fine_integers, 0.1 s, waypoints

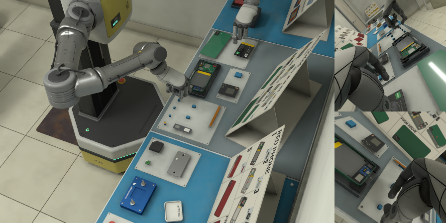R 523 -252 41, -3 1 -100, 100 6 -3, 3, tips 17 36 122, 19 64 123, 7 47 79, -11 43 71. L 642 96 63, 0 -21 -98, 0 98 -21, 28, tips 15 -20 122, 17 -82 124, 7 -47 81, -11 -43 72. Camera 1024 -1226 1292, -31 55 -78, 91 42 -7
52279,-25244,4102,-21278,-22677,171,326,1734,3608,12166,1865,6437,12285,718,4671,7931,-1094,4331,7092,64167,9627,6263,-44,31211,-3311,2817,1467,-1986,12188,1664,-8180,12360,708,-4666,8057,-1051,-4337,7169

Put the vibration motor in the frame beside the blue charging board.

52103,-32849,3927,-21588,-22672,21,344,1734,3621,12288,1854,6475,12435,619,4715,8061,-1068,4430,7145,64207,9699,6226,-96,31171,-3321,2806,1522,-1969,12195,1658,-8196,12364,709,-4668,8067,-1053,-4347,7130
